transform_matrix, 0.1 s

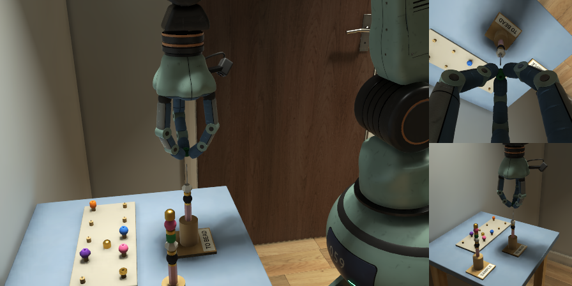R 344 -43 181, 1 0 -100, 7 100 0, 8, tips 0 -12 146, 10 6 147, -10 6 146. Camera 515 535 434, -33 -87 -38, -93 36 0
matrix: -0.997 0.072 0.005 0.344 0.072 0.997 -0.005 -0.043 -0.006 -0.004 -1.000 0.181; gripper: 0.008; thumb: 0.000 -0.012 0.146; index: 0.010 0.006 0.147; middle: -0.010 0.006 0.146

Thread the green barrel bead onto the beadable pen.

matrix: -0.997 0.072 0.005 0.344 0.072 0.997 -0.005 -0.043 -0.005 -0.005 -1.000 0.175; gripper: 0.000; thumb: 0.000 -0.007 0.145; index: 0.003 0.002 0.143; middle: -0.004 0.003 0.143
